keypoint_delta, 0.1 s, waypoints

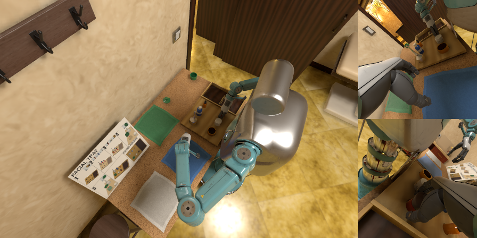R 347 1177 659, 0 100 -1, -59 0 -80, 49, tips 15 15 124, 21 78 126, 4 78 125. L 58 1060 378, 0 100 0, -15 0 -99, 70, tips 15 -4 125, 21 -89 126, 4 -90 125. Base. Camera 1223, 1 89 46, 100 -1 0

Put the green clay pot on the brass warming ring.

R500474500504499506496499494t500497500i500504500m500504500 L500500500500500505499501496t500500500i500500500m500501500
